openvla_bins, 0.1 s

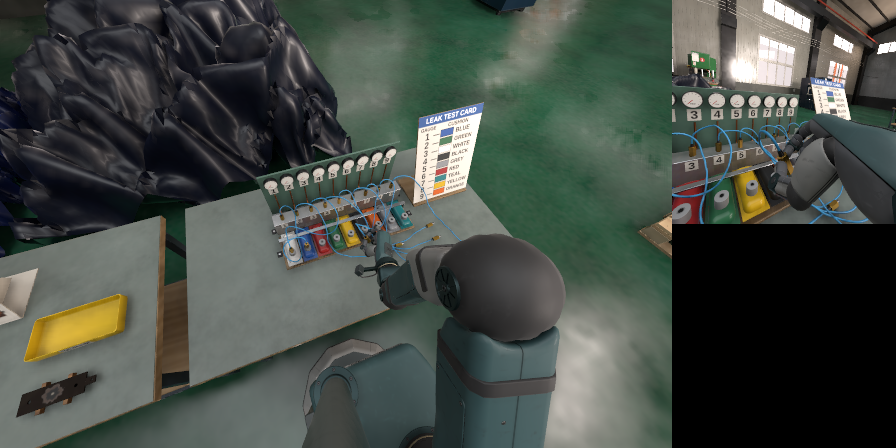R 98 48 750, -44 -10 89, 47 -87 14, 1, tips 19 35 106, 18 58 107, 7 45 63. Base. Head 70 60. Camera 1643, 0 -50 -87

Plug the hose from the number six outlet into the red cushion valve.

111 126 129 129 114 134 0 128 128 128 128 128 128 128 128 128 128 128 128 128 128
